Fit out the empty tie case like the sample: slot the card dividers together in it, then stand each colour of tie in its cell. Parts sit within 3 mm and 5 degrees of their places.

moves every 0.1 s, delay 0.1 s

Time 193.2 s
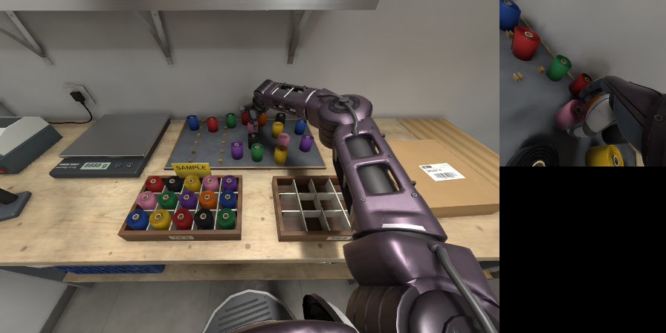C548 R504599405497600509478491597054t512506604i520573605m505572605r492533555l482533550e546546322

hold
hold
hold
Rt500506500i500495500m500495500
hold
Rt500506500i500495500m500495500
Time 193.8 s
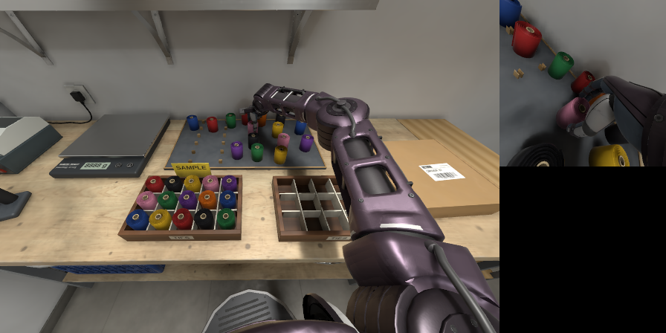C548 R504600405497600509478491597052t512507604i520571605m505571605r492533555l482533550e546548322

Rt500505500i500495500m500495500
Ri500495500m500495500
Rt500502500i500499500m501500500
Rt501508499i500498499m500498499r500500499
Rt501514498i499495499m500495499r500500497l501500498
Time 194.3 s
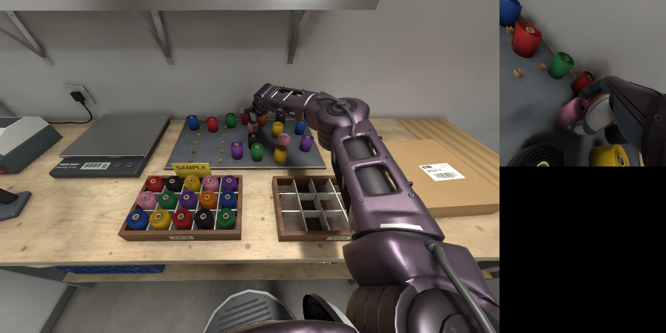C548 R504600405497600509478491597043t512511604i520566606m505566605r492533555l482533550e546548322

Rt501516498i499493499m500493499
Ri499491499m500492498r500500497
Rt501515498l501500498
Rr500500498
R499494499r500500498l500500498
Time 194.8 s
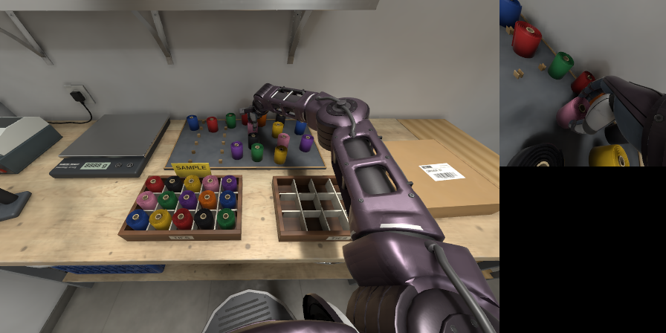C548 R504600405497600509478491597040t513513604i520566605m505566605r492533552l483533547e546548322

R499484499
R499472498m500493499r500500498l500500498
R500462498
R505460492500498500500e510477496
R513466482500496500500
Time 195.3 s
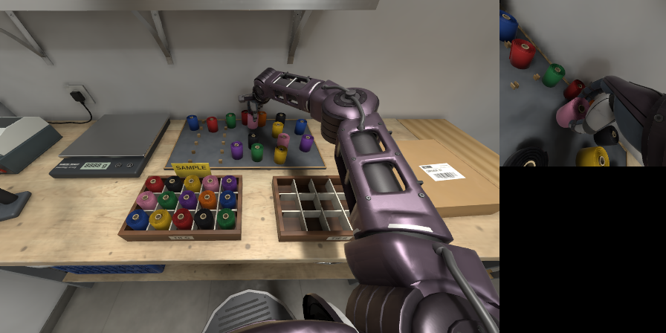C548 R504587405497600509477491597040t513513604i520565605m505566605r492533549l482533544e546543321

R523477472500495500500r500501499l500501499
R531488465500493500500
R534496460499492499500
R534499459499492500500e552498474
R533500459499491500500r499501499l500501500
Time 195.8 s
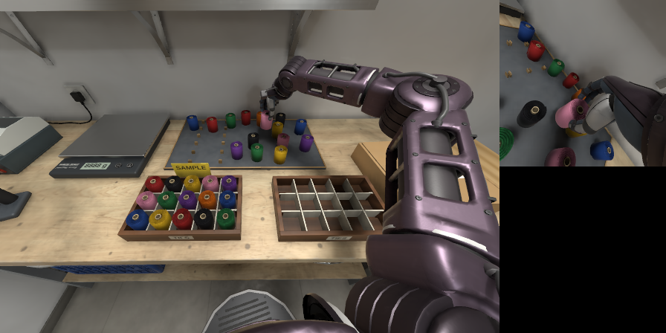C548 R518579388497600509466491594040t513513604i520565605m505566605r492534548l482534543e569534313

R533500459499491500500
R534500459500492500500
R534500458500492500500
R534500459499491499500
R534500459499491499500
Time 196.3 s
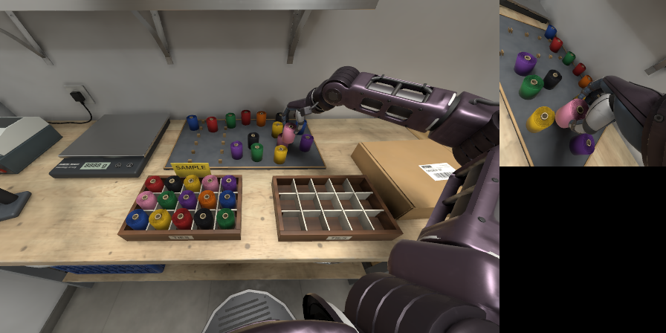C548 R537579366495600509452490587040t513513604i520565605m505566605r491535547l482535543e594539296

R534500460499491500500
R534500459499491500500
R534500459499492500500
R534500460499492499500
R534500460499491499500
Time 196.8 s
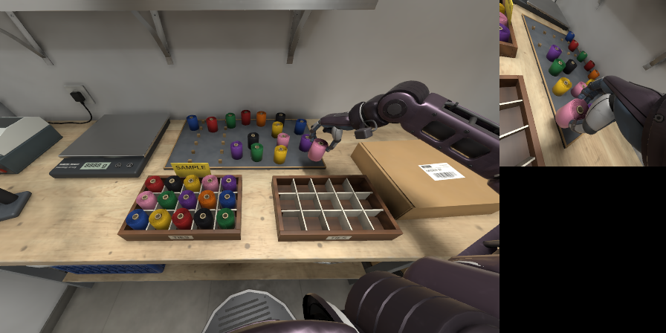C548 R555579345494600507439491578040t513513604i520565605m505566605r491535547l482535543e609551274

R533500461500491500500e508529461
R528502466500493500500
R521505474499495500500
R513506485499497499500e501506483
R505507494499498499500e501498491
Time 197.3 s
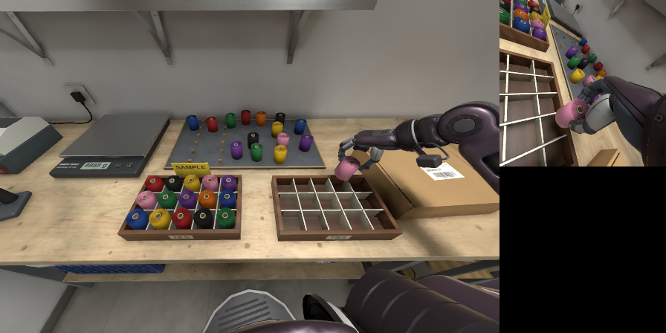C548 R570581328494600507429491570040t513513604i520565605m505566605r491535547l482535543e613564254

R501506499e501497495
R500505500e501497496
R499503500
hold
hold
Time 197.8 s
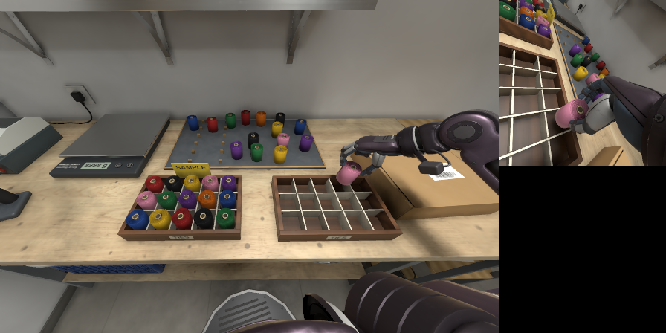C548 R571583327494600506428491569040t513513604i520565605m505566605r491535547l482535543e613563251

hold
hold
R499500501
R498500502
hold
R499500500
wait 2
R499503500502501498500
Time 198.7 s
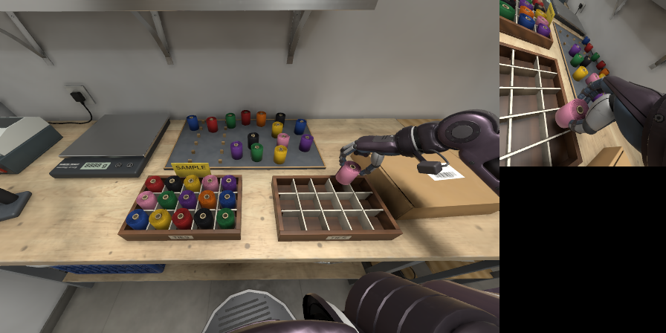C548 R571584327494600506428491569040t513513604i520565605m505566605r491535547l482535543e613563251

R499509500504501497500
R498518499503500497500
R499525499502500498500
R499525500
R499521500
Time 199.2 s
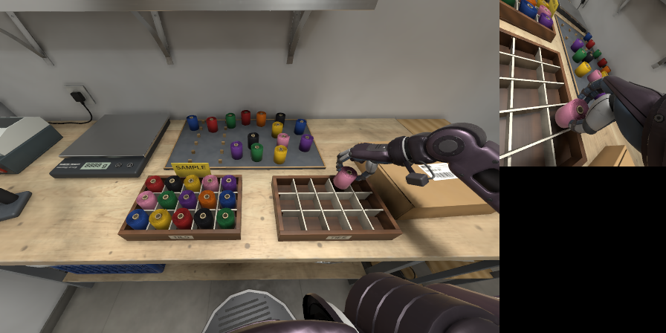C548 R571591327498599511428491569040t513513604i520565605m505566605r491535547l482535543e613564248

R499515500
R499510500
R499506500
R499503500
hold
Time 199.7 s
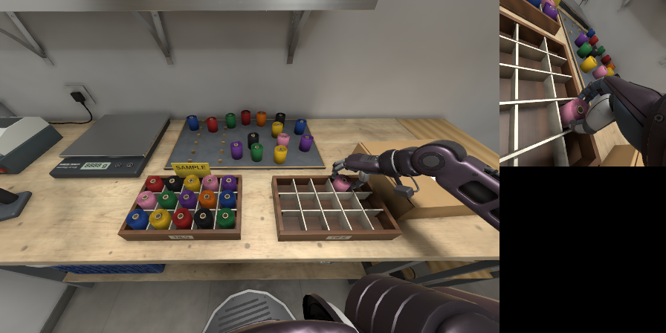C548 R571598327498599511429491569040t513513604i520565605m505566605r491535547l482535543e613564247

R499502500
hold
hold
Rt500508499i499496500m500496499r500501500
R499502500500499500500t501500500i500499500m500499500r500500499
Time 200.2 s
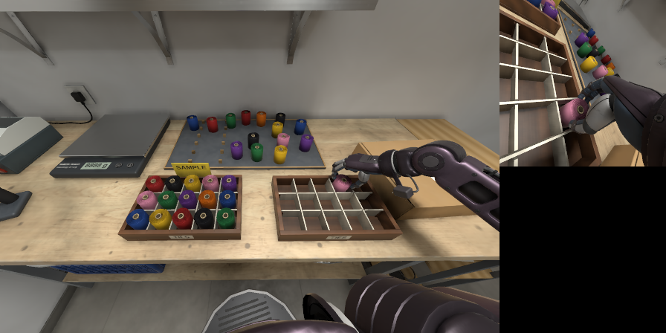C548 R571599327498599511429491569040t512513604i520565605m505566605r491535547l482535543e613564247

R499501500t500498500i500502500m500502500r500499500
R499498500t500496500i500504500m500504500r500499500e499503502
R499490500t500493500i500506500m500506500r500500501l500500501e499503503
R498481503500501500500t500495500r500499503l500499503
R495476516499504500500m501502500r500499506
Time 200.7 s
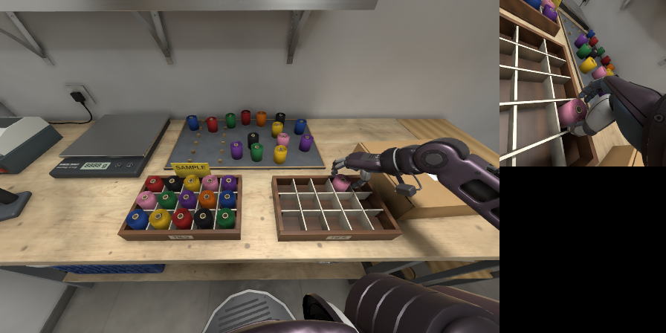C548 R571596327498599511428491569051t512508604i520571605m505572605r491534548l482535544e613565247

R493477531499507500500l501498503
R490486543499508501500l501499503
R489495549499510501500r500500502l501499502
R488499552500511501500
R488500552500511500500r500500501l500500501
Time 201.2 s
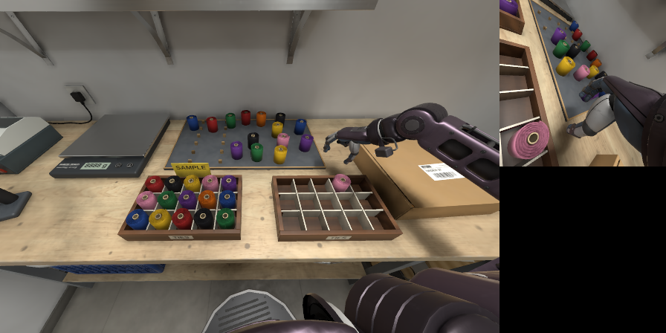C548 R567588347498600509439492579054t512506604i520573605m506573605r492533554l482532548e612556264

R488500552500510500500r500501501l500500501
R488500552500510501500l500500501
R489500552500511501500l500500501e474484542
R489499552501511501500e470483541
R489499552501511501500
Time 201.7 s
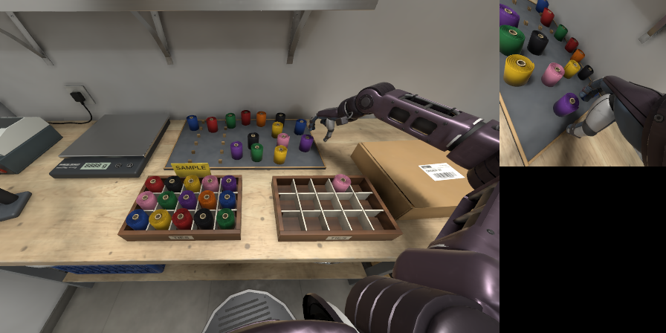C548 R561589375498600507455492589054t512506604i520573605m506573605r492534555l482532550e601547288

R489499551501511501500
R489500550500511500500
R490501549500510500500
R492503539501508500500
R494506526501506500500
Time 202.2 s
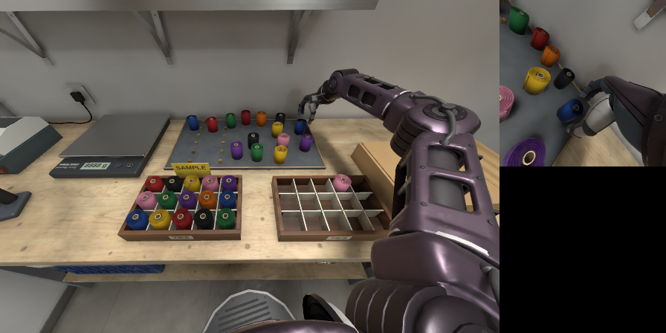C548 R556589402498600507473493596054t512506604i520573605m506573605r492534555l482533550e578544310

R498507512
R500507503501501500500
R500505499
R500503498
hold
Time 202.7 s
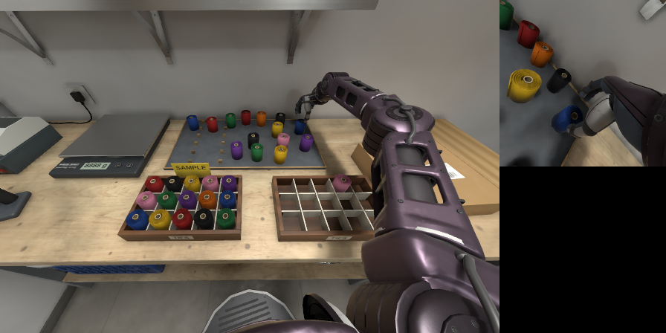C548 R555592408498600508477492597054t512506604i520573605m506573605r492534555l482533550e569548316

hold
R499499499
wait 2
R499499498
hold
R501503499
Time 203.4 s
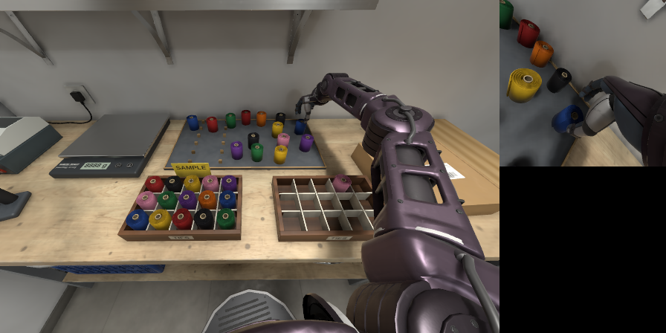C548 R555593408498600508477492597054t512506604i520573605m506573605r492534555l482533550e569548315

R504510500
R504515500501500500500
R502517499
R500513498
R499506498
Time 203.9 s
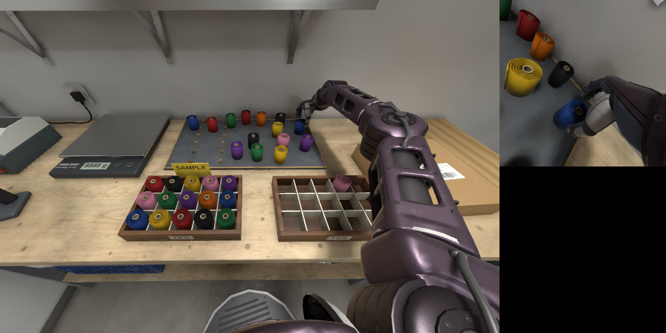C548 R557599408498600509477491597054t512506604i520573605m506573605r492534555l482533550e569551316

hold
hold
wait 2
R500498498
R500498497
hold
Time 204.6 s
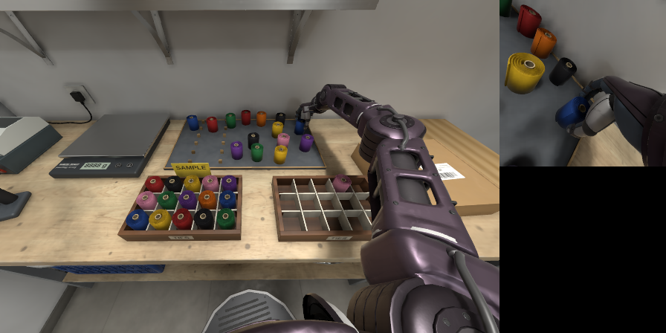C548 R557600408498600509477491597054t512506604i520573605m506573605r492534555l482533550e569552316

hold
hold
Rt500506500i499495500m500495500
hold
Ri500495500m500495500
Rt500504500i500495500m500495500
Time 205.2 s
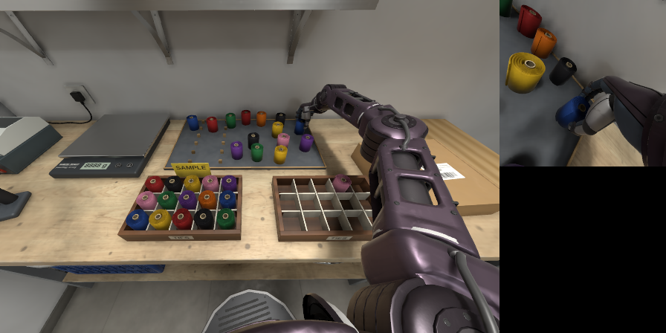C548 R557600408498600509477491597045t512511604i520568605m506569605r492534555l482533550e570552315

Rt500504500i500495500m500495500
Rt501500500i500499500m500499500
Rt501506500i500498500m500498499
Rt501513498i500496499m500495498r500500497l501501498
Rt501517497i499493499m500493498
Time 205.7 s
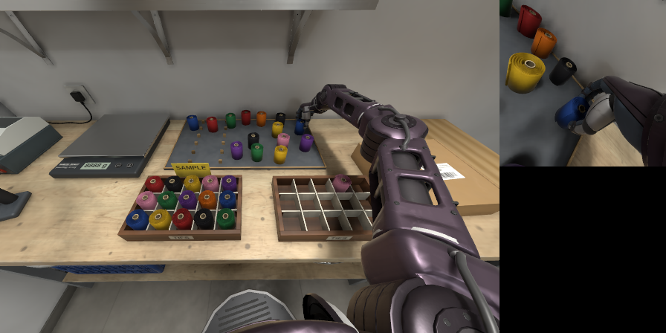C548 R557600408498600509477491597042t513512605i520566605m506566605r492534555l482533550e570552315

Rl501500498
Ri499491499m500491498r500500498l500500498
Rr500500498
Rt500515498r500500498l500500498
hold
R499493499i499492499r500500498l500501498
R499482499
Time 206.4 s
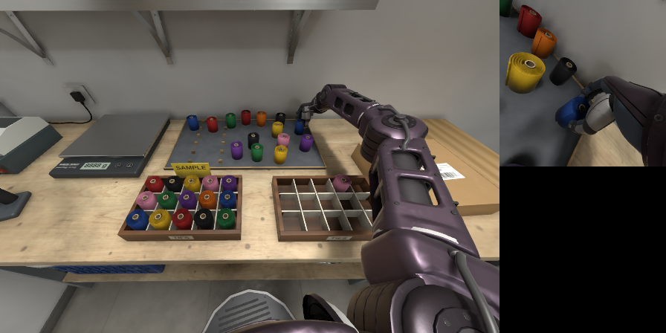C548 R557600408498600509477491597040t512513604i520565605m506566605r492534551l482533546e570552315

R499470498e500483500
R499460497t502516497i499493499r500501498l500501498
R497459490500497499500
R494467478500491499500
R492479467500485500500
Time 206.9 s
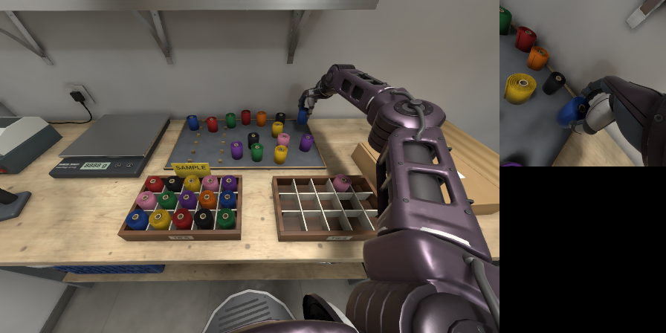C548 R556585406498600509475491597040t512513604i520565605m506565605r492535548l482535543e571544314

R491490460500482501500r500501499
R489497457500481500500
R488500457500481500500e529502477
R488499457499481500500e525503477
R489499457499481500500e522506479
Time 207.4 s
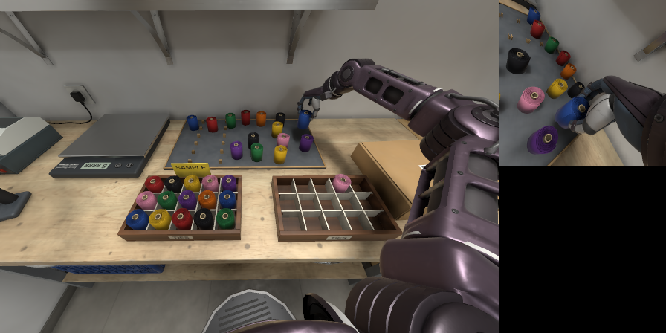C548 R551579387496600508447491584040t513513604i520565605m506565605r492536547l482535542e588542302

R489500457499480500500e519505480
R489500457499480501500
R489500457499481501500
R489500458500481500500
R488500457500480500500
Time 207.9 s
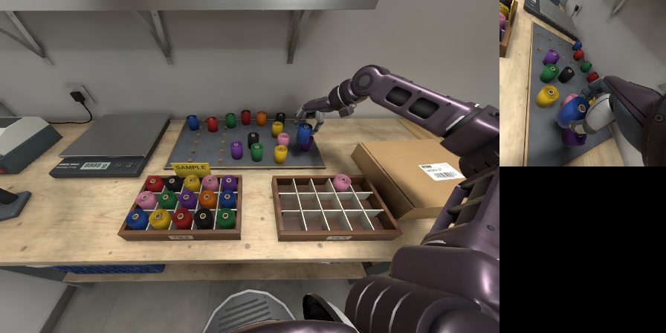C548 R546579364493600506421491561040t513513604i520565605m506565605r492536547l482535542e599544291

R488500458499480500500
R488500458499481500500
R489500458499481500500
R489500457499480500500
R489500458499481500500
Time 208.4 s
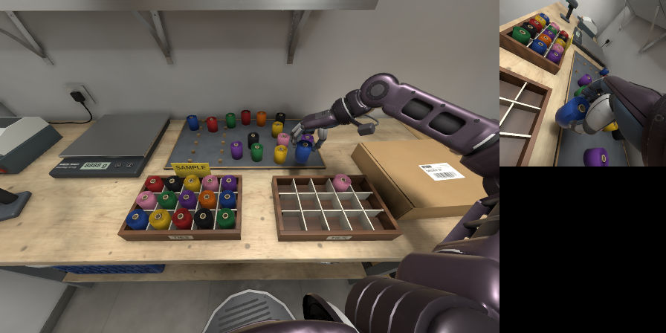C548 R540579342492600503405492529040t513513604i520565605m506565605r492536547l482535542e604548283

R488500458499481500500
R488500458499480501500
R488500458499480501500
R488500458499481500500
R489500459500481500500
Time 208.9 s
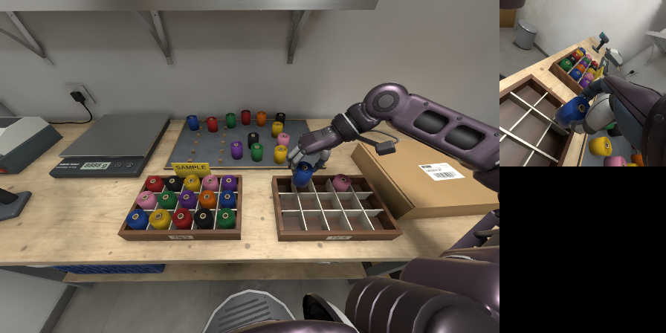C548 R534579319491600500401491494040t513513604i520565605m506565605r492536547l482535542e607550278

R489500460500481500500
R490502465499484500500
R492504472499487500500
R494506483499492500500
R497507493t500516497m500493499
